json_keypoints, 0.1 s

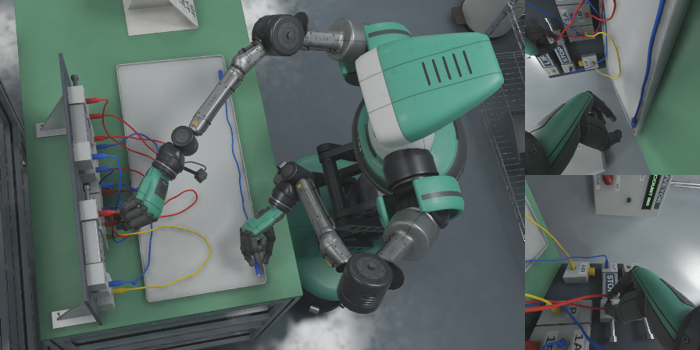R 756 132 184, 85 18 -49, 1 93 35, 1, tips 15 35 124, 16 58 126, 6 44 75, -10 40 66, -21 39 59. L 455 237 55, 3 85 -53, -100 1 -4, 8, tips 15 -30 124, 15 -63 126, 6 -44 74, -10 -40 66, -21 -39 59. Base. Camera 720 570 1592, -19 -33 -93, -97 20 13
{"right": {"points": [653.3, 110.4, 243.5, 755.4, 121.7, 180.6, 755.6, 141.6, 188.1], "thumb": [15.0, 34.6, 124.1], "index": [15.8, 57.9, 125.6], "middle": [6.4, 43.9, 74.5], "ring": [-9.8, 40.2, 65.8], "little": [-21.3, 39.1, 59.3]}, "left": {"points": [451.1, 135.2, 117.8, 440.6, 237.2, 54.0, 468.8, 236.9, 55.1], "thumb": [14.9, -30.3, 124.1], "index": [15.4, -63.2, 125.7], "middle": [6.3, -43.7, 73.9], "ring": [-9.7, -39.6, 65.6], "little": [-21.0, -38.9, 59.3]}, "base": [0.0, 0.0, 0.000]}

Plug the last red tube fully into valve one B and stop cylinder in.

{"right": {"points": [653.5, 110.4, 243.3, 755.6, 122.3, 180.5, 755.8, 141.0, 187.6], "thumb": [15.0, 38.6, 124.1], "index": [16.8, 52.9, 125.7], "middle": [6.3, 43.8, 74.2], "ring": [-9.8, 40.1, 65.7], "little": [-21.0, 39.1, 59.4]}, "left": {"points": [451.2, 135.2, 117.7, 440.7, 237.2, 53.9, 468.9, 236.9, 55.0], "thumb": [14.9, -30.2, 124.2], "index": [14.8, -62.8, 125.7], "middle": [6.3, -43.9, 73.2], "ring": [-9.8, -39.7, 65.7], "little": [-21.3, -39.2, 59.2]}, "base": [0.2, 0.0, 0.000]}
